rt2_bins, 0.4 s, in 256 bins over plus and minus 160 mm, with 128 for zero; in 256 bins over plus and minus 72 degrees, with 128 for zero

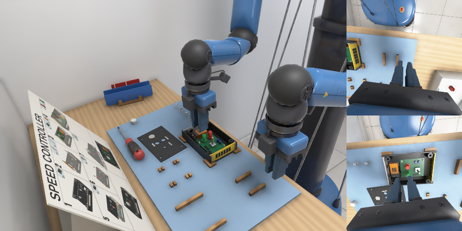R 421 -59 84, 0 0 -100, -10 100 0, 20. L 396 200 95, 0 0 -100, 9 100 0, 12. Camera 774 460 566, -37 -73 -57, -85 52 -10

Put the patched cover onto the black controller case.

0 147 89 129 128 128 171 200 150 74 128 128 127 89 223
